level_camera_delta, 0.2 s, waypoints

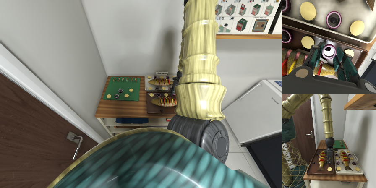R 332 736 623, 0 100 1, 100 0 -1, 40. Base. Head -40 50. Camera 790, 0 77 64, 100 0 0

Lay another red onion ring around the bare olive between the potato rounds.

R495505501500500500498
